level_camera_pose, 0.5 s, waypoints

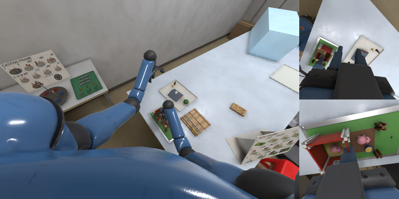R 127 826 327, 0 100 0, 56 0 -83, 3. L 13 599 568, 5 99 11, 53 -12 84, 36. Base. Camera 893, 0 85 53, 100 0 0
R532706332500600500556500417003 L503650392505599511553488584036 B500500500

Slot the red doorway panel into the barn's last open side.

R532707332500600500556500417014
